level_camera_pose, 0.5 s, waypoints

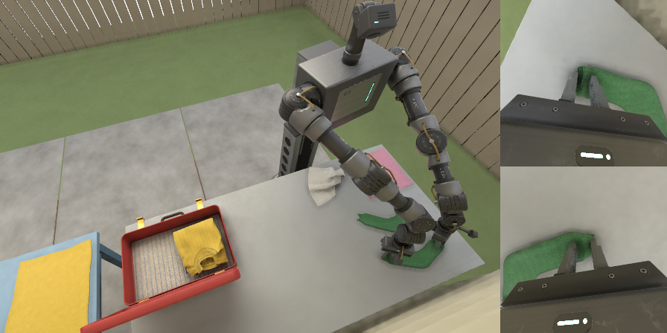R 569 1131 298, -3 99 -12, -96 0 27, 26. L 815 1129 350, 21 94 -25, -76 0 -65, 23. Base. Camera 1146, -2 82 57, 100 3 0
R642783324497599488404500527026 L704782337521594475424500435023 B500500500

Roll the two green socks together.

R644784324497599488404500527013 L703783337521595475424500435012
